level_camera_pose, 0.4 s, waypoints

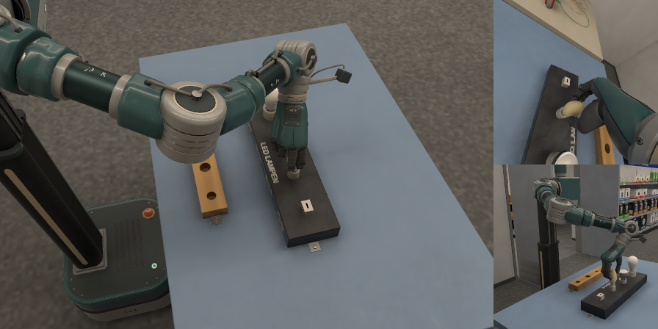R 92 758 567, 0 100 0, -8 0 -100, 26, tips 11 24 124, 24 65 125, 6 65 125, -10 43 56, -22 41 51. Base. Camera 874, -2 81 59, 100 2 0
R523690392500600500492500400026t500500500i500500500m500500500r500500500l500500500 B500500500

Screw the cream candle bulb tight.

R523688392500600500494500400030t500497500i500502500m500503500
